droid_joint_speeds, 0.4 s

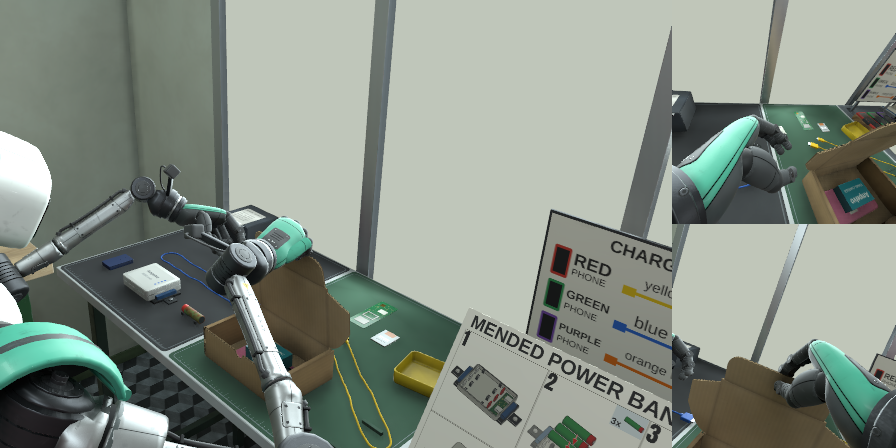R joints 66 35 -54 119 10 -64 72, 585 0 236, 59 39 -70, 76 0 64, 0, tips 17 41 123, 22 55 126, 9 52 125, -10 40 60, -21 39 55. L joints 46 42 -14 92 79 -67 33, 609 202 152, -1 -77 -64, -100 0 0, 25, tips 15 -27 125, 24 -67 125, 6 -67 126, -10 -40 66, -21 -39 60. Torso joints 222. Base. Camera -108 -773 751, 67 63 -40, 70 -71 5

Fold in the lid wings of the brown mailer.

[-0.42, 0.10, -0.11, 0.14, -1.19, 0.41, 0.40, 1.00, 0.000, 0.000, 0.000, 0.000, 0.000, 0.000, 0.000, 0.000, 0.000, 0.000, 0.002, -0.003, -0.001, 0.003, -0.003, 0.00, 0.00, 0.00, -0.01, 0.00, 0.00, -0.01, 0.74, 0.000, 0.000, 0.000, 0.000, 0.000, 0.000, 0.000, 0.000, 0.000, 0.000, 0.000, 0.000, 0.000, 0.000, 0.000, 0.000, 0.000, 0.000, 0.000]
